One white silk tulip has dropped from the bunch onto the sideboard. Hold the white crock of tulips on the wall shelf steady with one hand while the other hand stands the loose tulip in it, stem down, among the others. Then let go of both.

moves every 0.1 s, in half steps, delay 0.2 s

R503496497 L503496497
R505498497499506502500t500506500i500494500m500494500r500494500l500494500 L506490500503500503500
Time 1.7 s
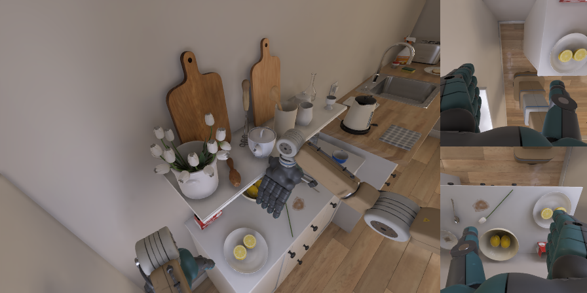C540 R549675374500600500423500436156t500404681i543593684m514593684r486593684l457593684e607634319 L456674294499600500577501564156t500597680i543407683m514407683r486407683l457407683e499637227

R511500497499514504500t500511500i500489500m500489500r500489500l500489500 L509480505511502505500
R522502495498530506500t500511500i500489500m500489500r500489500l500489500 L517460513522506512500
R530506496495546509500t500510499i500489500m500489500r500489500l500489500 L525438521534508519500
R534506497493554511500t500509499i500489500m500489500r500489500l500489500 L534424528543510524500
R535506499492558508500t500510499i500489500m500489500r500489500l500489500 L537418531549510527500
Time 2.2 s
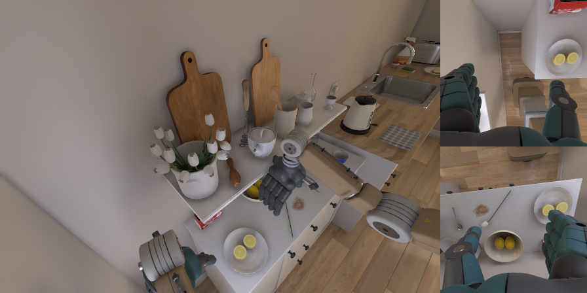C540 R552676373497600499414497449143t500414681i543582684m514582684r486582684l457582684e610636319 L458668297492599512579498562156t500597680i543407683m514407683r486407683l457407683e500640225

R531506500490558506500t500510499i500490499m500490499r500490499l500490499 L537418531551510528500
R527504501488558505500t500510499i500490499m500490499r500490499l500490499 L536420528549510527500
R526502503489558503500t500511500i500489500m500489500r500489500l500489500 L536420528551512528500
R526500505489558503500t500512500i500488500m500488500r500488500l500488500 L536416526552512528500
R524500504487558503500t500512500i500487500m500487500r500487500l500487500 L537416524553510527500
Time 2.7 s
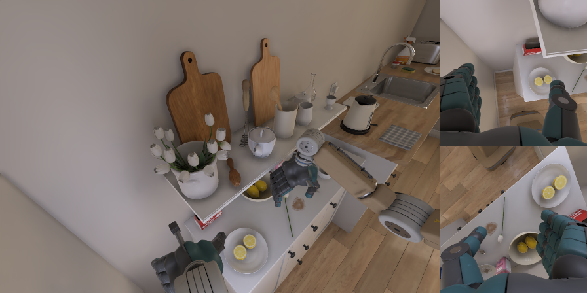C540 R560678374489599495401489503114t500427680i543567683m514567683r486567683l457567683e621641321 L468646306472579555585495552156t500597680i543407683m514407683r486407683l457407683e507653217

R523498506487558503500t500512500i500488500m500488500r500488500l500488500 L539416523553510527500
R522496510487558503500t500512500i500488500m500488500r500488500l500488500 L539416523552512528500
R520496510487558503500t500512500i500488500m500488500r500488500l500488500 L538414522552510528500
R520494510487558501500t500512500i500488500m500488500r500488500l500488500 L534420519549508525500
R518494509487558501500t500512500i500489500m500489500r500489500l500489500 L531430516544508522500
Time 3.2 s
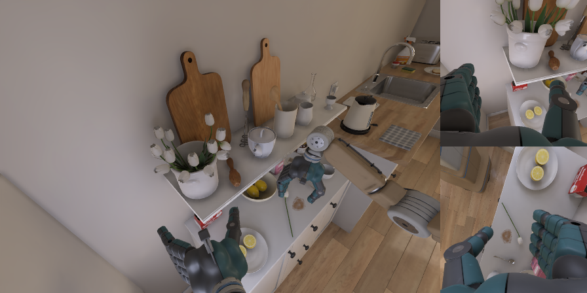C540 R566678377482598491418490556082t500442680i543549684m514549684r486549684l457549684e629641324 L478623313464535587592496540156t500597680i543407683m514407683r486407683l457407683e521665211

R518492511489556503500t500512500i500495500m500495500r500495500l500495500 L522446512535506517500
R516492510489556503500t500507500i500499500m500499500r500499500l500499500 L515464506524504511500
R517492513487558503500t500503500i500498500m500498500r500498500l500498500 L508480502513502506500
R518492511487558503500t500502500
R517490513489558503500t500501500i500499500m500499500r500499500l500499500
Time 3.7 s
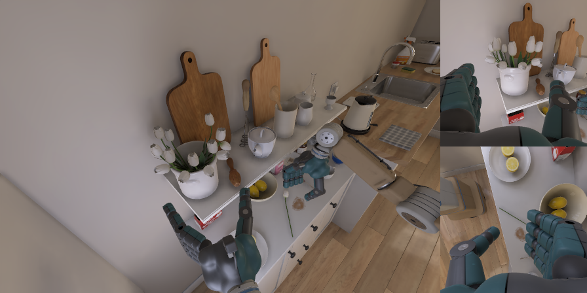C540 R571678381476597491460499592058t500455681i543539684m514539684r486539684l457539684e636641326 L485608317466501594594500534156t500597680i543407683m514407683r486407683l457407683e535671210

R516490510489558503500t500504500i500499500m500499500r500499500l500499500 L499498496
R518490511487558503500t500503500i500499500m500499500r500499500l500499500
R516492510487558503500t500502500
R515492512487558503500t500503500i500498500m500498500r500498500l500498500
R515494512487558503500t500501500i500499500m500499500r500499500l500499500
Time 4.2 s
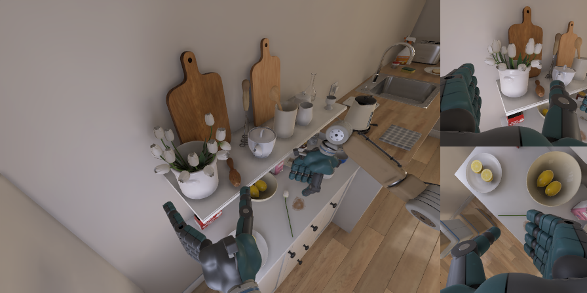C540 R575676385469595495514510598054t500457681i543537684m514537684r486537684l457537684e644640327 L485607317467500594594500533156t500597680i543407683m514407683r486407683l457407683e536671210

R515492512487558503500t500504500i500499500m500499500r500499500l500499500
R515492512487558503500t500502500
R515494512487558503500
R515496512487558503500
R515496514484558504500
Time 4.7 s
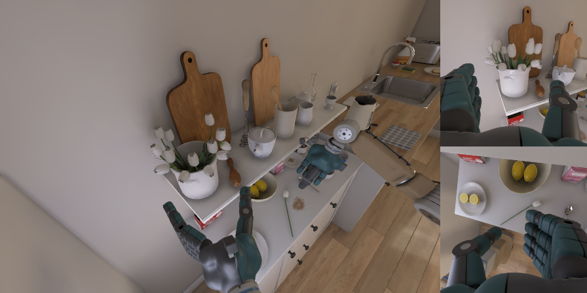C540 R579675390465594501563523574050t500460681i543536684m514536684r486536684l457536684e650640327 L485608317467500594594500533156t500597680i543407683m514407683r486407683l457407683e536671210

R513496514484556504500
R513496514485556502500
R512496516485556502500
R512498516485554502500
R511498513485548500500
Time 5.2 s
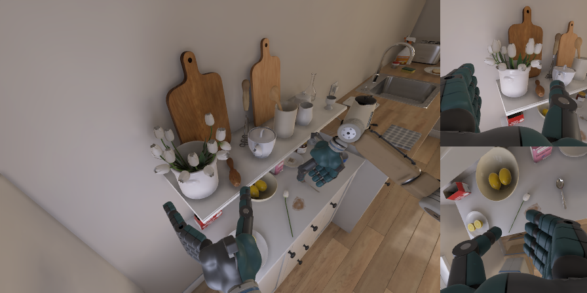C540 R583675395465593506591532526050t500460681i543536684m514536684r486536684l457536684e653640327 L485608317466500594594500534156t500597680i543407683m514407683r486407683l457407683e536671210

R506498510489536501500
R503496505494522500500
R502496501498512499500
R501496496500504500500
hold
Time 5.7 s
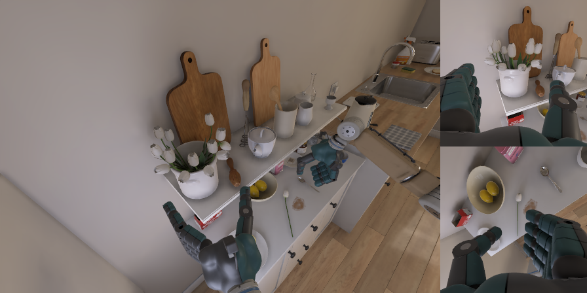C540 R585676399466594508593534490050t500460681i543536684m514536684r486536684l457536684e653638328 L485608318466500594594500534156t500597680i543407683m514407683r486407683l457407683e536671210

hold
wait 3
R500492494 L500494494
L500494492
R502492494
hold
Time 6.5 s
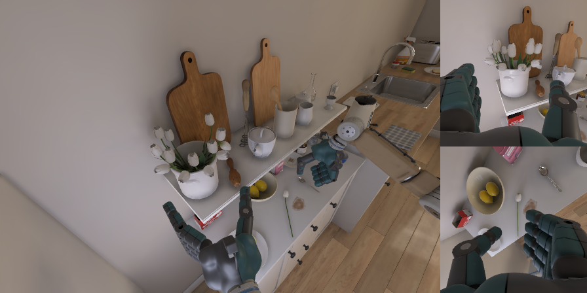C540 R585676398466594508593534490050t500460681i543536684m514536684r486536684l457536684e653638328 L485607317466500594594500534156t500597680i543407683m514407683r486407683l457407683e535671210

hold
hold
R499500496 L501500496
R499510496e484510504 L499510496e497512505
R501524496e486524505 L499524496e495526505
R501536496e487534503 L499536496e495536505
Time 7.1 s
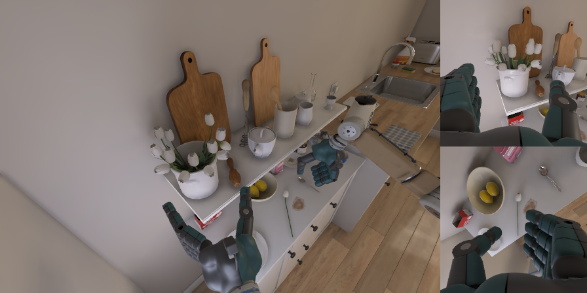C540 R585676398466594509593534490050t500460681i543536684m514536684r486536684l457536684e654638328 L485607317466500594594500534156t500597680i543407683m514407683r486407683l457407683e536671210

R499542496e487540503 L501544498e501540502
R499546496e487542501 L501548496e504542501
R501540496e487538503 L499542496e499540502
R501534496e487536503 L499536496e495538503
R501534496e487536503 L499536496e495538505
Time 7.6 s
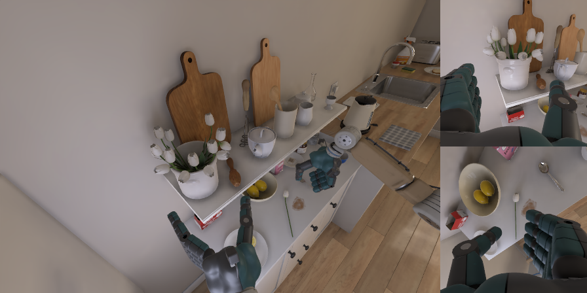C540 R585687398467594508593534490050t500460681i543536684m514536684r486536684l457536684e653649328 L485619317466500594594500534156t500597680i543407683m514407683r486407683l457407683e537682209

R501536496e487536503 L501538496e495538505
R501534496e486536505 L501536496e494536507
R501534496e486536505 L501536496e494538507
R499536498e486538505 L499536496e495538505
R499538496e487538503 L499538496e495538505
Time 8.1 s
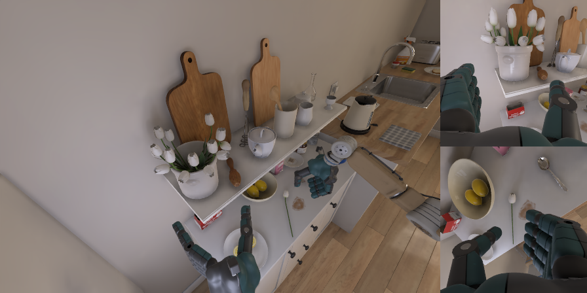C540 R585698398467594508593534490050t500460681i543536684m514536684r486536684l457536684e654660328 L485630317466500594594500534156t500597680i543407683m514407683r486407683l457407683e537693209

R499536496e487538503 L499536496e495538505
R501536496e489538503 L501538496e495538505
R501536496e488538505 L501538498e495538505
R501532496e488536505 L501534498e492536506
R501524498e488532507 L499524496e485534510
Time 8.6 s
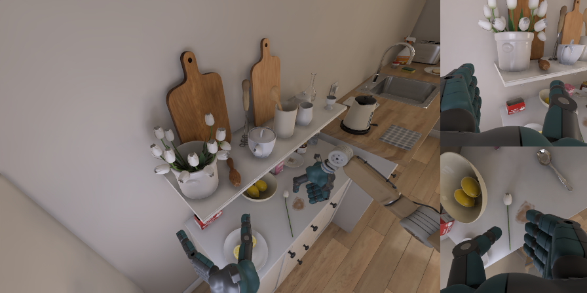C540 R585709398467594508593534490050t500460681i543536684m514536684r486536684l457536684e654671328 L485641317466500594594500534156t500597680i543407683m514407683r486407683l457407683e536704209

R501510498e488520507 L499510496e485522509
hold
hold
L502498494
hold
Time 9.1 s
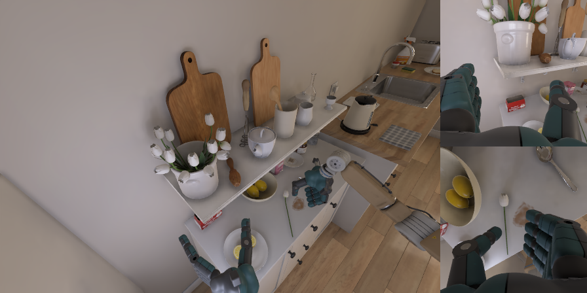C540 R585715398466594509593534490050t500460681i543536684m514536684r486536684l457536684e654678329 L485647317466500594594500534156t500597680i543407683m514407683r486407683l457407683e534711211

hold
R492504508
R483512524
R474524545
R466532557
